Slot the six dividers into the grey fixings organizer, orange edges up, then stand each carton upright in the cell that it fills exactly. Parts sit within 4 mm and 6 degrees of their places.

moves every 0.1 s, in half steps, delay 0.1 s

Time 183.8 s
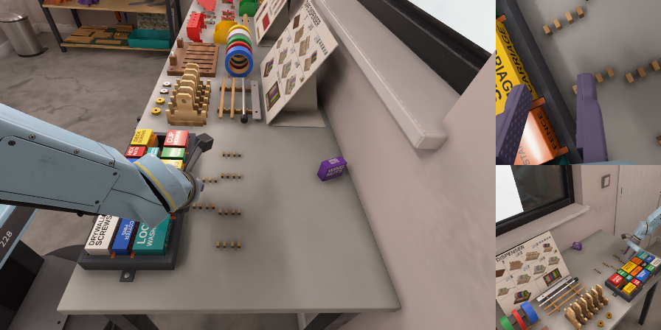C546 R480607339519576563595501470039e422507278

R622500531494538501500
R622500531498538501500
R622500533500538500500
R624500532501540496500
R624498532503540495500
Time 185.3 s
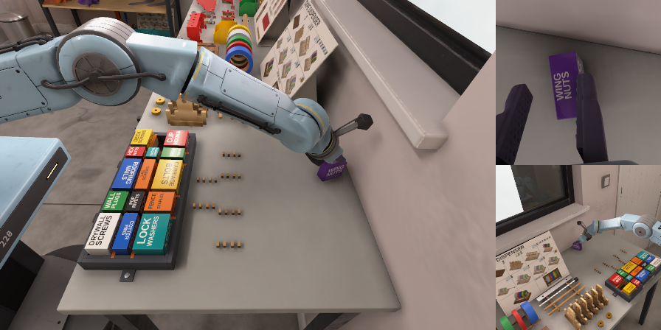C546 R561607362566569529539500408039e451541341

R502508499
R504518501
R502530500499500498500
R500534500
R500530500
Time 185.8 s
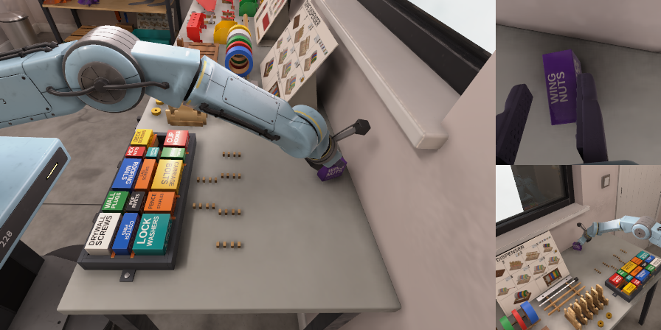C546 R561611362567569528539499408039e452544340

R499518504500498500473
R499508504
hold
hold
R500500500
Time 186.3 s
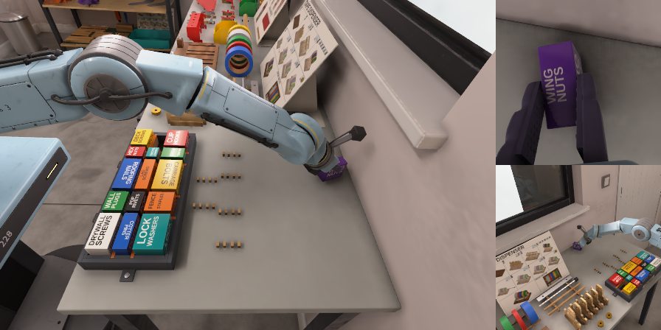C546 R561615363567568529540499408026e453547340

R500490500
R498474500
R491446502500498500500
R481426504500494500500
R451426509500486500500
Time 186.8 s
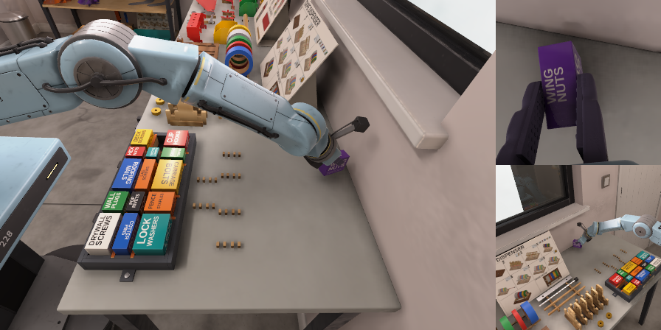C546 R560607363567569529541499409026e451542340

R423436514502478500500e465392442
R401460517502470500500e462404417
R390486521500466502500e465428407
R379498524500462502500e464446401
R373498525500460500500
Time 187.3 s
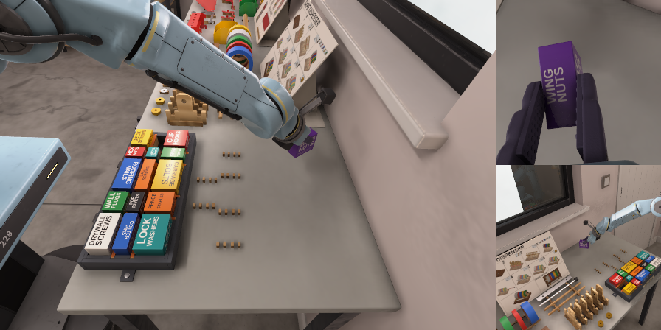C546 R535596367557569545563499422026e442517323

R370500526502460500500
R371500524501460502500
R371500524500460502500
R369502524500460502500
R371502522501460502500
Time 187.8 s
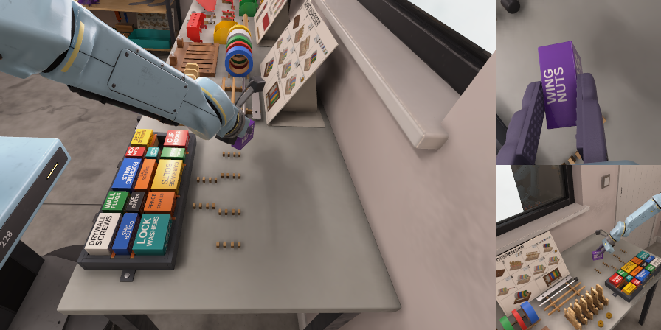C546 R499595374536569563587499450026e434509301

R369502522501460502500
R369502524502460500500
R369502524500460500500
R380502520500464502500
R391502519501468502500
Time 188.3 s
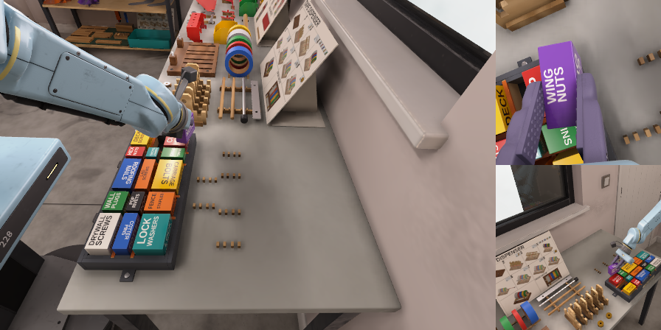C546 R463595379511569572599500486026e427506290

R421502512501476502500
R449506508500484502500
R474520504500490502500
R492536500
R500534500
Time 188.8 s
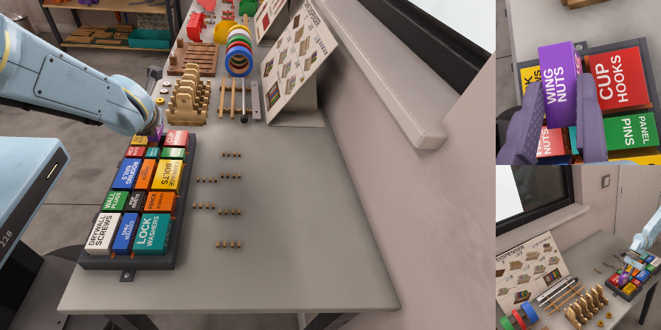C546 R447598381498568573600501502026e427506289

R500524500
R500512500
hold
hold
hold
R500504500500500498500
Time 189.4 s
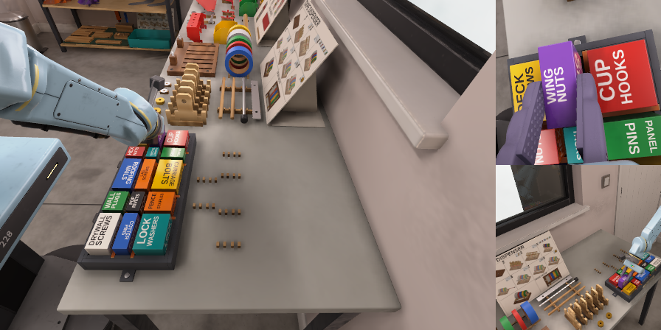C546 R447603381497568573600501502026e430511288

R501508502503500497500
R501508502503500497500
hold
R498502501
R500506500
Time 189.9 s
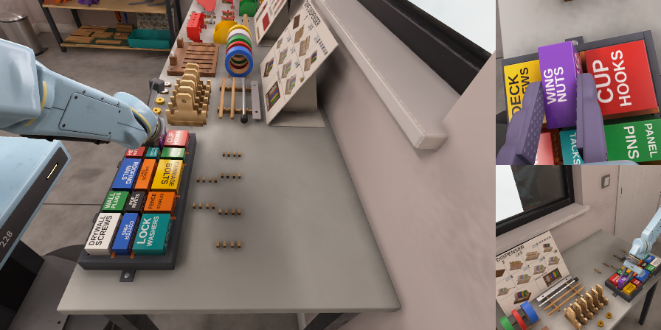C546 R448604381499567574600499502026e432514286

R500510500
R500510500
R500510500
R500510500
R500510500
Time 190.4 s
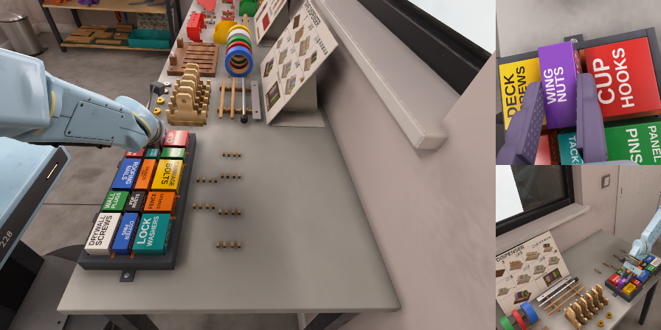C546 R448607382499567574600499503026e433517286

R500510500
R500510498500500500510
R500506498500500500507
hold
hold
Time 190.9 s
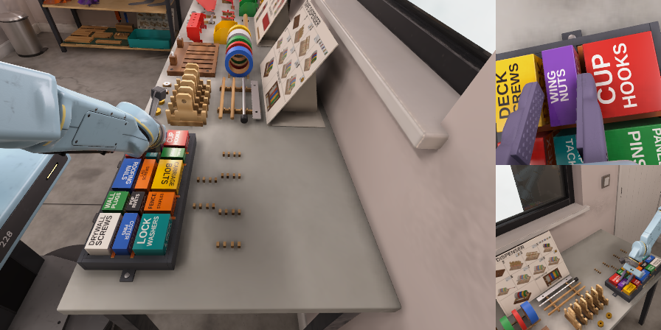C546 R448609381499567574600499503034e435520285

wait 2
R502496500
R504492501
R502482500496500499500
R496472499490502500539
R490458500482500500500e459408560
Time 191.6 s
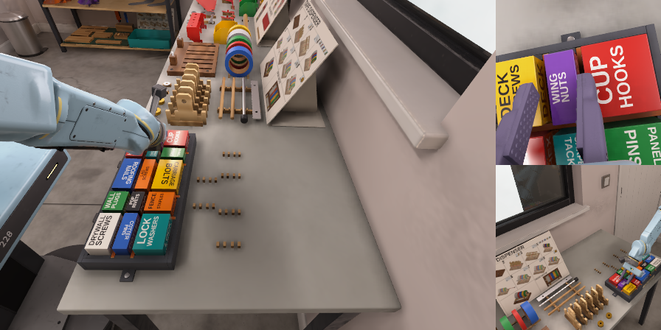C546 R448607381499568573600499502033e433516286

R486448499475500500500e441388584
R484444496471500501500e426386595
R482440496467500500500e414394603
R482440496465500500500e406408601
R482436496463500499500e401424595
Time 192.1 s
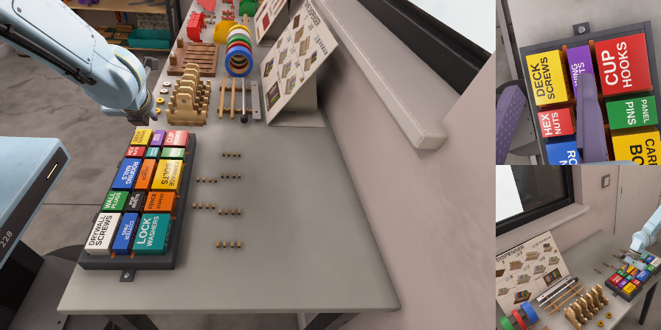C546 R445593380500584555600499502052e416488308

R483428494461500501500e396436590
R483434494465502500500
R488456497477502501500
R496478499487500501500
hold
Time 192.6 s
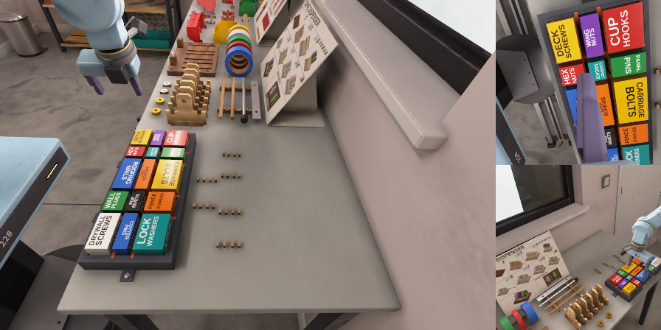C546 R440577379501596527600499502072e392474327

hold
hold
hold
hold
hold
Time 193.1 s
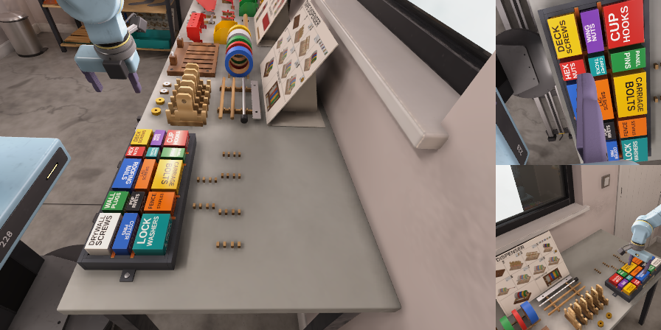C546 R440576379500597525600499502072e391473328

hold
hold
hold
hold
hold
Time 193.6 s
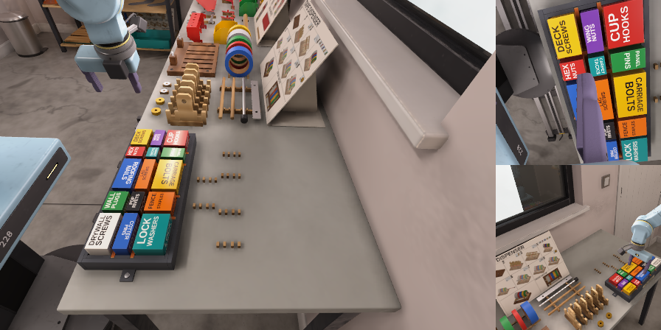C546 R440576379500597525600499502072e391473328

done
